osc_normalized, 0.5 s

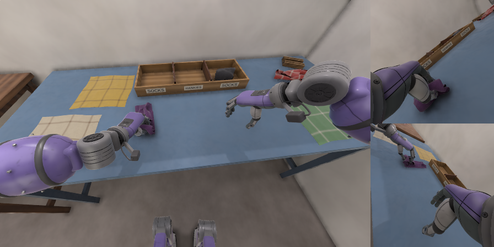R 451 -191 102, 0 0 -100, 70 72 0, 62, tips 15 8 125, 21 86 125, 4 86 126, -13 86 122. L 465 165 25, 35 -8 -93, -91 19 -36, 8, tips 16 -38 123, 21 -61 125, 4 -60 125, -13 -57 122. Base. Head 0 54. Camera 179 0 451, 59 0 -81, 0 -100 0

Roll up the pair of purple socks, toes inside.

[0.000, 0.000, 0.000, 0.000, 0.000, 0.000, -0.30, 0.000, 0.000, 0.000, 0.000, 0.000, 0.000, 0.000, 0.000, 0.000, 0.000, 0.000, 0.000, -0.024, 0.008, -0.001, 0.001, 0.007, 0.013, 1.00, 0.000, 0.000, 0.000, 0.000, 0.000, 0.000, 0.000, 0.000, 0.000, 0.000, 0.000, 0.000, 0.025, -0.006, -0.006, 0.000, 0.000]
